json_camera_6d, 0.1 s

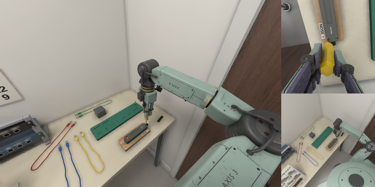R 32 101 563, 0 82 57, -51 -49 71, 20. Base. Camera 567, 0 -82 -57
{"arm": {"position": [0.032, 0.101, 0.563], "rotation": [-0.861, 0.288, -0.420, -0.509, -0.487, 0.710], "gripper": 0.020}, "base": [0.000, 0.000, 0.000]}

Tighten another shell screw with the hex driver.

{"arm": {"position": [0.027, 0.102, 0.559], "rotation": [-0.521, 0.483, -0.704, -0.854, -0.295, 0.429], "gripper": 0.000}, "base": [0.000, 0.000, 0.000]}
